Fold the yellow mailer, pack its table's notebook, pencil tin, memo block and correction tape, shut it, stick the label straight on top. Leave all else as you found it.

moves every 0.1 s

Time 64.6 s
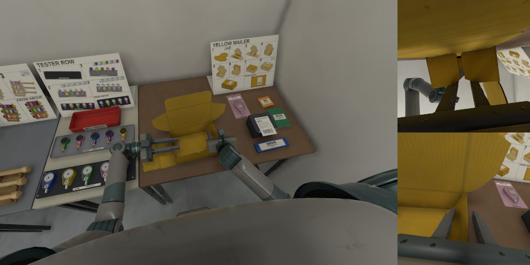C558 R518679364483557580598501520046e591650253 L475670341598508520480499598032e424652245 E488558

hold
hold
hold
hold
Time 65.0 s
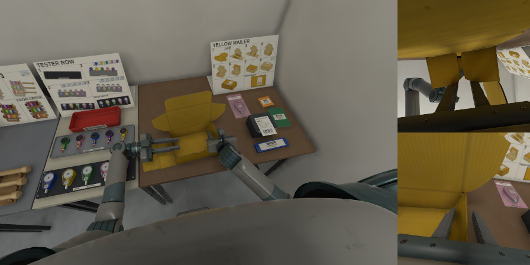C558 R518679364483557580598501520046e591650253 L475670341598508520480499598032e424652245 E488558

hold
hold
R496495499500496499500
R490490498500491499500
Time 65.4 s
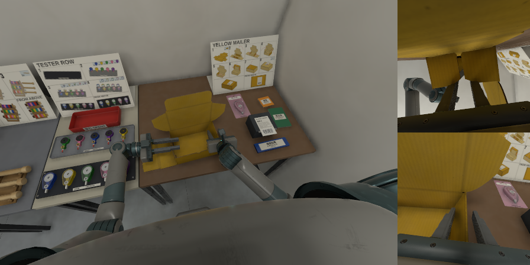C558 R518679364483557580598501520046e591650253 L475670341598508520480499598032e424652245 E488558

R488482500500491499500
R492478504
R498485508
R504498511
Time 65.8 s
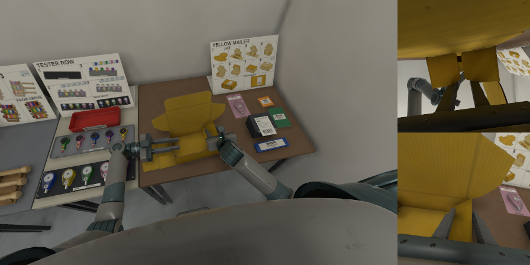C558 R514674365477557579596500528045e594648258 L475670341598508520480499598032e424652245 E488558

R506509514
R506516515
R503519515
R500518513
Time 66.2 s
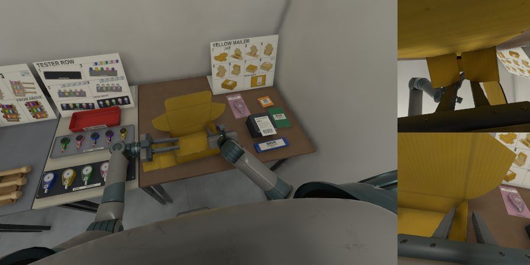C558 R516678369477557579596500528045e594648260 L475670341598508520480499598032e424652245 E488558

R499513509
hold
hold
hold
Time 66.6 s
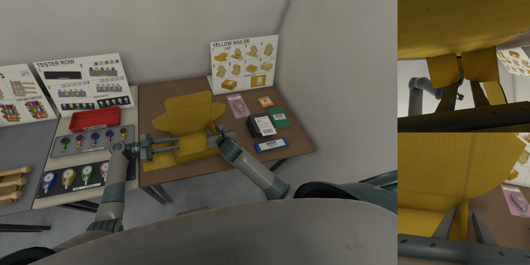C558 R515681371477557579596500528046e593648261 L475670341598508520480499598032e424652245 E488558

hold
hold
R502500501500500499464
hold
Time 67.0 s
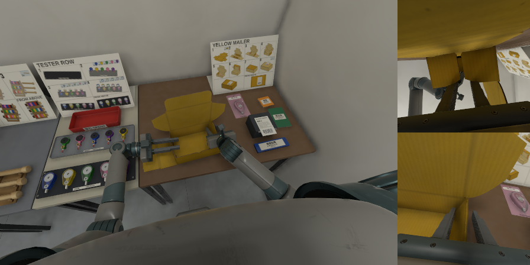C558 R515681370476557578596501528031e593648261 L475670341598508520480499598033e424652245 E488558

R503499502500500499500
R499501501500500500494
R498502500
R498504500
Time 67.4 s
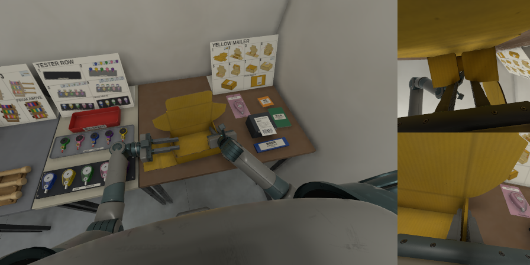C558 R516681371476558578596500529011e594648261 L474670341598508520480500598033e423652245 E488558

R498507500
R497512500e498502499
R497517500 L500506499499498501500
R497523500 L499502501499495501500
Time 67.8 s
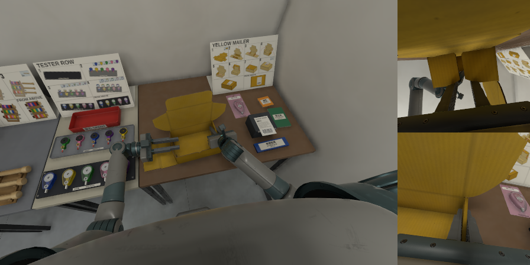C558 R516682372476556579596500529009e594648261 L474670341598508520480499598033e423652246 E488558

R497529499 L499499502499493500500e511505486
R497533499 L498494503500493500500
R497531499500500500503 L493482501501495500500
R498526500502501501497 L485471500503499501500
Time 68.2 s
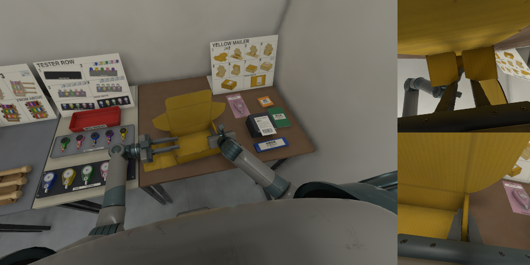C558 R516685372477561576596500529009e594647264 L474668342596509527473500596034e426653242 E488558

R498524501 L480472498506504506500
L479481496509508511500
R498519503508503503495 L479492495510511516500
L479498496511512518500
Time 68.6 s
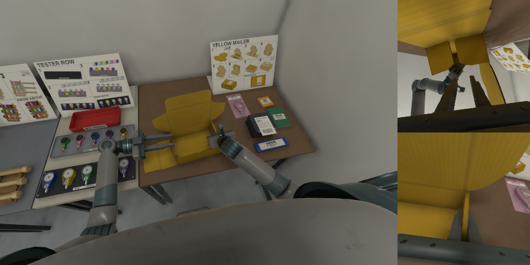C558 R516686371477563574595500531009e595647266 L469661341596514524477492597034e419652243 E488558

L478500496511512520500
R499519503508503503500 L478501496511512520500
L478501495510512520500
L478501495510512520500
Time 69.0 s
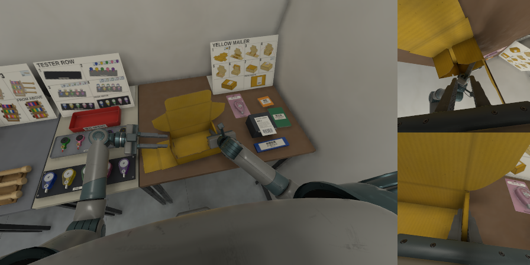C558 R516686371476563574595500531009e596647266 L461661339593534513495476597034e409648247 E488558

L478502495510512520500
L479502495511512520500
L479502496511512520500
L479502495511513520500
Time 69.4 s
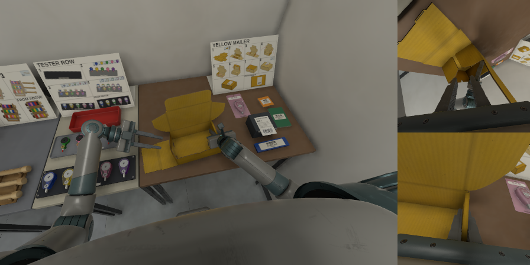C558 R516686371476563574595500531009e596647266 L456662337586550507511467594034e400644250 E488558

L479503496510512520500
L479504496510512520500
L479505496511512520500
L480506496511512520500
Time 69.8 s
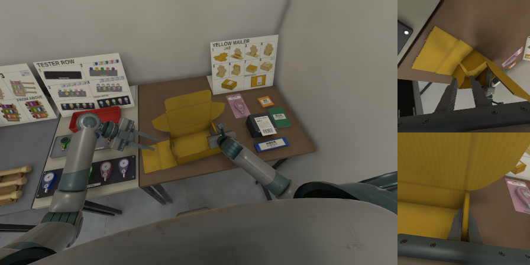C558 R516686371476563574595500531009e596647266 L449662335574567504531461587034e393640252 E488558

L480507496511512520500e476486503
L481508496510512520500e472482503
L481509496510512520500e472482502
L481511496510512520500
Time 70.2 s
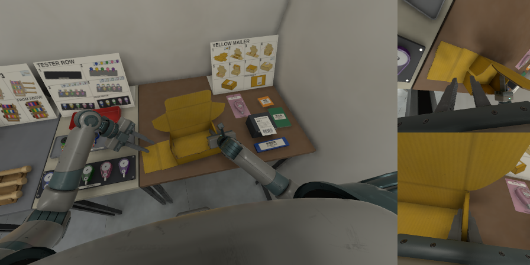C558 R516686371476563574595500531009e596647266 L442665333556583504553461575034e385636253 E488558

L482511497511512520500
L482512497511512520500
L482512497511512520500
L482512497511512520500
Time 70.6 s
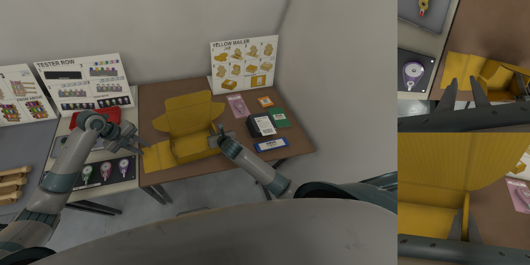C558 R516686371476563574595500531009e596647266 L437669331538592508570466563034e380633252 E488558

L482512497511512520500
L483512497511512520500
L483513497510512520500
L483513497510512520500
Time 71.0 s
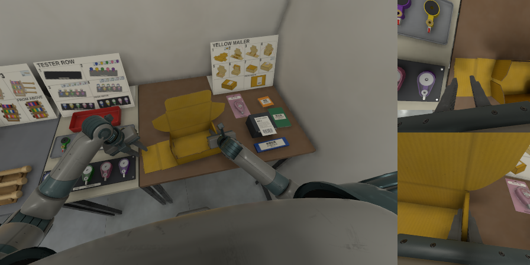C558 R516686371476564574595500531009e596647266 L431672330519597516584476549034e377631250 E488558

L483513497510512520500
L483513496511512520500
L482513496511512520500
L483512497511511519500
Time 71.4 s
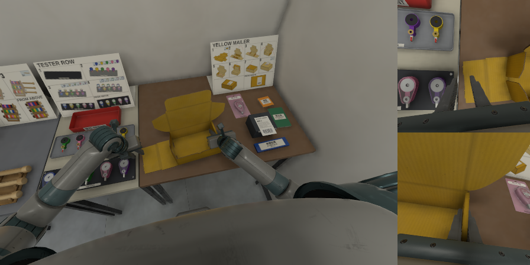C558 R516686371476564573595500531009e596647266 L425676328500597526593490536034e374630247 E488558

L488509498508508514500
L493505500
hold
hold
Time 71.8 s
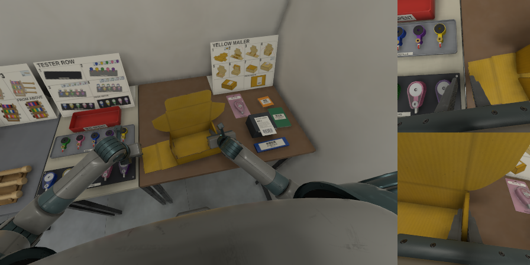C558 R516686371476564573595499531009e596647266 L422678328491594533596499529034e373629244 E488558

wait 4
L501501503
hold
hold
hold
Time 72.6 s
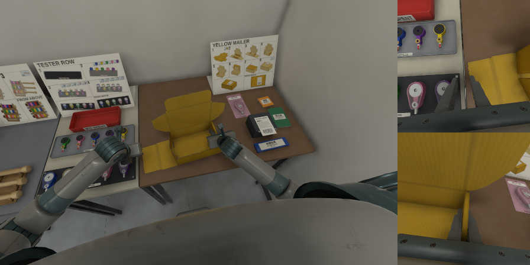C558 R516686371476564573595499531009e596647266 L422679328490594533596500529034e373630244 E488558

hold
L503506497500499501466
L505512493499498501500
L505520492
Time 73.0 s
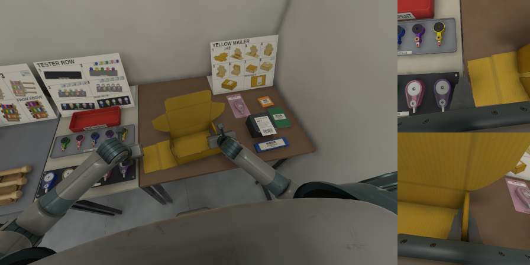C558 R516686371476564573595499531009e596647266 L423681327490594533595500530000e374630244 E488558

L503524495500498500500
L502524499500499500500
L503522501
L505515503
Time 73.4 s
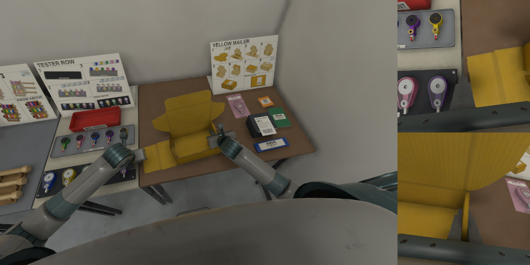C558 R516686371476564573595499531009e596647266 L424687326489594532595500531000e376632241 E488558

L508508504
L510503504
L510500504
L508496504
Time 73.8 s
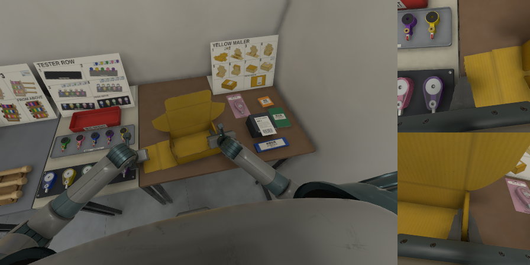C558 R516686371476564573595499531009e596647266 L426689326489594532595501531000e378634242 E488558

L507491504
L509485504
L510481505
L513479505
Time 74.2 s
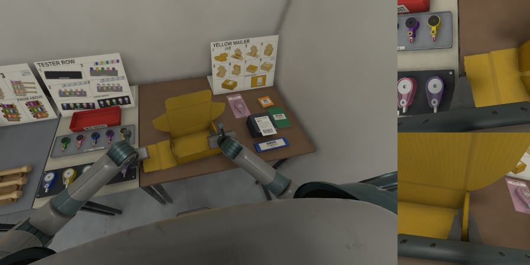C558 R516686371477564573595499531009e596647266 L427684327488594532595502531000e379634244 E488558

L515478506
L517479507
L518481507e506501515
L519483507
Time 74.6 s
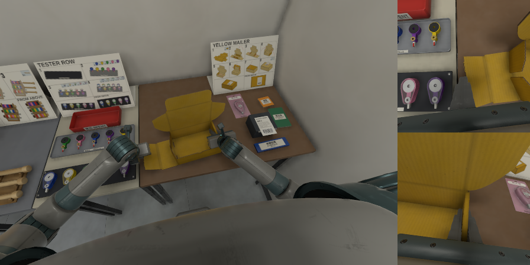C558 R516686371477564573595499531009e596647266 L429678328487594532595502531000e381634248 E488558

L520486508
L521488508
L520491507
L516495506
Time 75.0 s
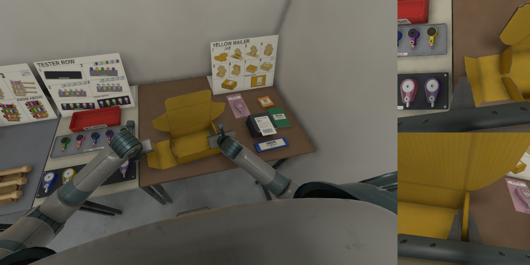C558 R516686371477564573595499531009e596647266 L434673329488594532595502531000e383634253 E488558

hold
hold
hold
hold
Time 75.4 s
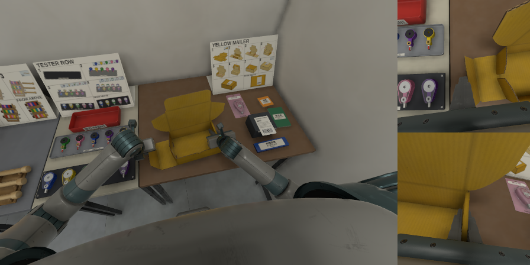C558 R515686371476564573595500531009e595647266 L436672330489594532595501531000e384635254 E488558

hold
hold
hold
hold
hold
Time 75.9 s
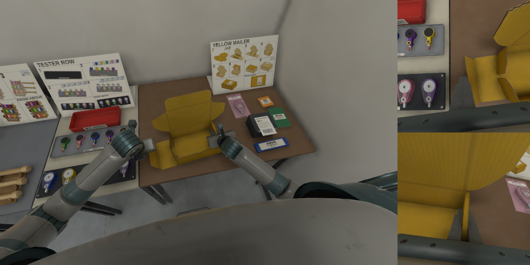C558 R516686371477564573595499531009e596647266 L436672330489594532595500531000e384635254 E488558

L503509507502500493540
L506518511504500487540
L505527514504500485539
L503532515504500487500
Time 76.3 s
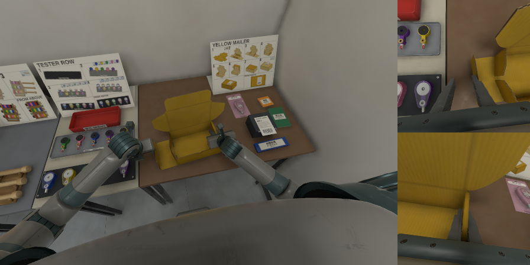C558 R516686371476564573595499531009e595647266 L437676332498594535595491531045e383635249 E488558

L501531515
L499528513502500495500
L500518511503500496500
L501508508504499494500
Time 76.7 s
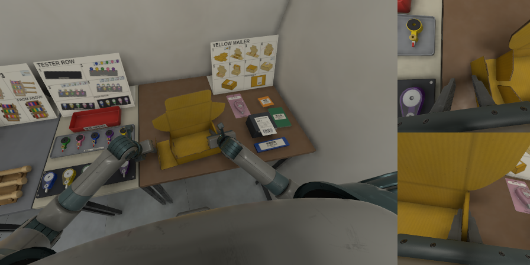C558 R516686371477564573595499531009e596647266 L437684335505593537594483531045e382636245 E488558

L504495508508499492500
L508483510510498490500
L514474514513497488500e495499484
L519470517514497488500
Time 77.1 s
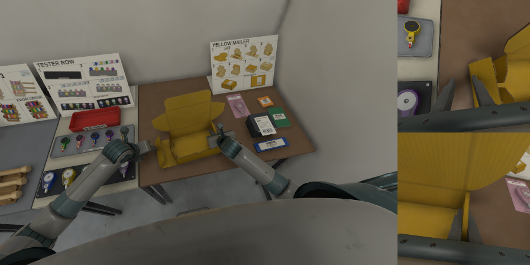C558 R516686371477564573595500531009e595647266 L438682337512589544592473530045e380636240 E488558

L526470520514496488500
L532472520513496489500
L537477521513495491500
L539482521513495495500
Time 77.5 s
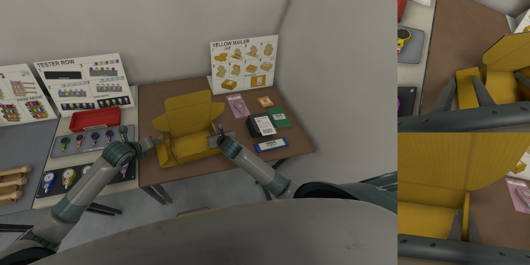C558 R516686371477564573595500531009e595647266 L447673343521579558586456528045e384639238 E488558

L539487521512494500500
L537492521511494505500
L536496521509495512500
L535500520507495518500
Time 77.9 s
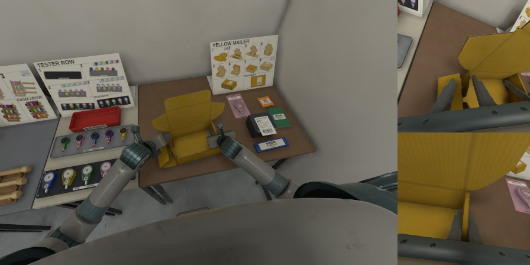C558 R516686371477564573595500531009e595647266 L459669349515571568585456528046e399646240 E488558

L530501517506495522500e555514525
L523502514505495524500
L514504510504496525500
L507506507503498525500
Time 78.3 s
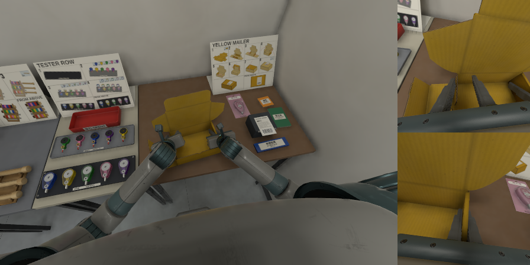C558 R515686370476564573595500531009e595647266 L467670353494569573592476530046e414650247 E488558

L503511505503499524500
L501516504503499522500
L500521503504499516500
L498522503505500510500
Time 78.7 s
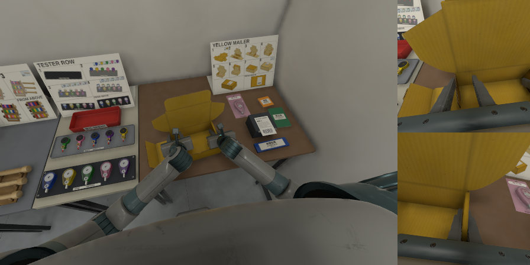C558 R516686371476564573595499531009e595647266 L468674355477562575595498531046e421651250 E488558

L491520500505500505500e491501491
L484517497504500502500
L484510497
hold
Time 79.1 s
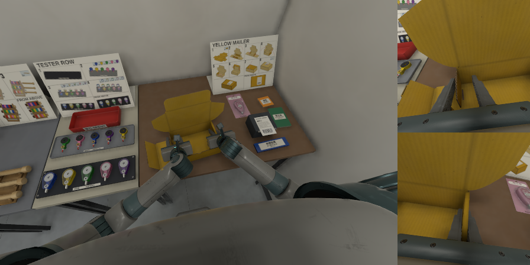C558 R515686370476564573595499532009e595647266 L465679354474558577595501531046e418651247 E488558

hold
hold
hold
L500484494493500497500
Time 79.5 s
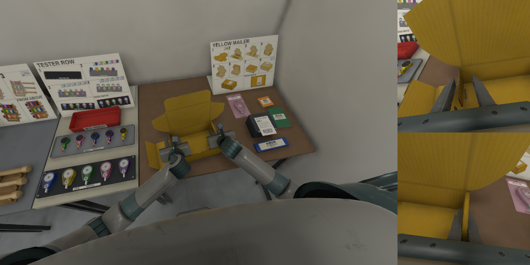C558 R515686371476564573595499531009e595647266 L463679354474557578595500531046e417651246 E488558

L499468486486500494500
L493453480482500490500e496495517
L483452477481500488500
L466463476482501489500
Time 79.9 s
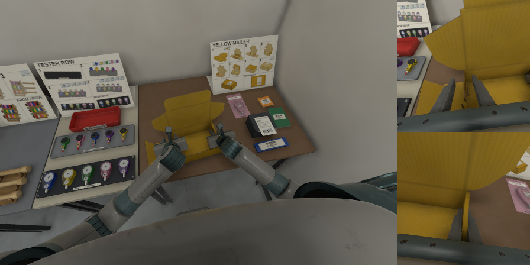C558 R515686371476564573595500531009e595647266 L461668348480570568595497532046e416650250 E488558

L450478474483501490500
L438490473484502492500
L433496472485501492500e444484482
L433502473485501492500
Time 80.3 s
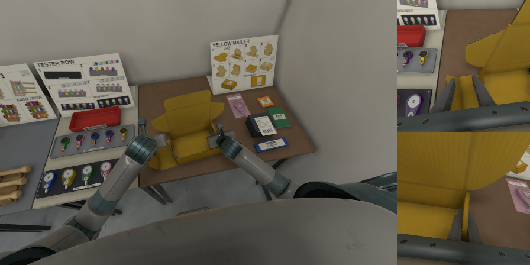C558 R515686371476564573595499531009e595647266 L445662340489583555595492531046e403646247 E488558

L437510475485501492500
L450525481485502493500
L466539487486501493500
L486546495489501495500
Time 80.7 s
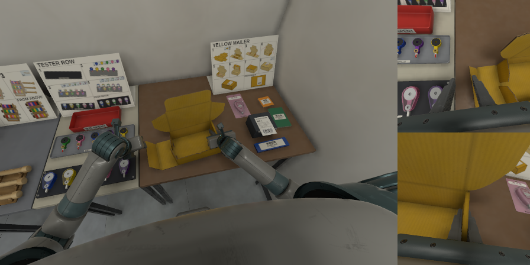C558 R516686371476564573595499531009e596647266 L428668333497591542595489531046e389641240 E488558

L502547500
L514542505496500498500
L522538508
L525528510499500500500
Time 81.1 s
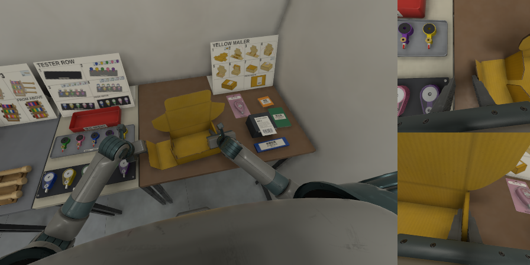C558 R516686371476564573595499531009e596647266 L429680333500593536594488531046e392643238 E488558

R501518504 L526520509
L520519507
L514518504
L508516502499500500500
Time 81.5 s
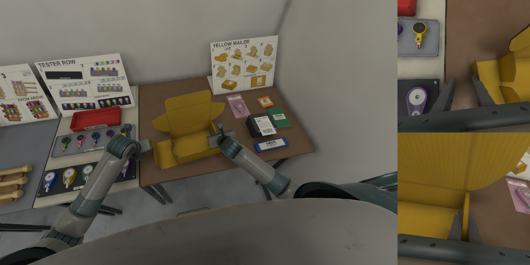C558 R516687372477564573595499531009e596647268 L436682336503593537594485531045e396645241 E488558

L507514502500500498500
L508508503502500494500
L510502503504500491500
L514495505507500489500
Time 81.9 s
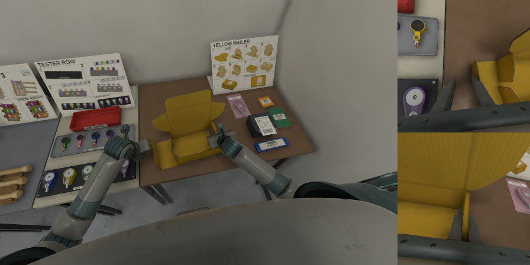C558 R516686371477564573595499531009e596647267 L436682336508592539592479532044e396645238 E488558

L519487506510500488500
L524480508511500489500
L519479506510499491500
L514485505507499494500
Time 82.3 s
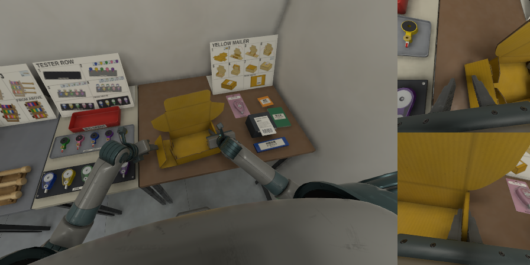C558 R515686371476564573595500531009e595647266 L441678337518586548589465530045e396646232 E488558

hold
hold
L501499502
hold
